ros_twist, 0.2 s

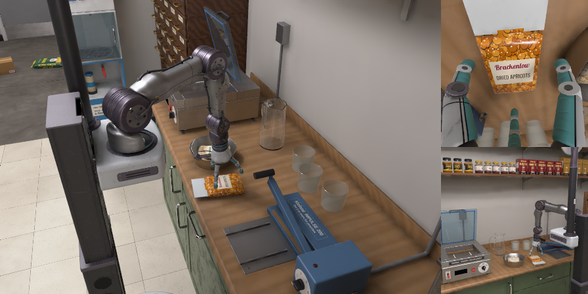R 384 132 72, 11 4 -99, 68 73 10, 119, tips 0 -68 123, 60 35 123, -60 35 123. Camera 0 -934 939, 28 79 -55, 94 -33 0

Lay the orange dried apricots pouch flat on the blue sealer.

twist: {linear: {x: 0.052, y: -0.023, z: -0.131}, angular: {x: -0.13, y: 0.24, z: 0.43}}
gripper: {position: 0.119}
thumb: {thumb_x: 0.000, thumb_y: 0.000, thumb_z: 0.000}
index: {index_x: 0.000, index_y: 0.000, index_z: 0.000}
middle: {middle_x: 0.000, middle_y: 0.000, middle_z: 0.000}
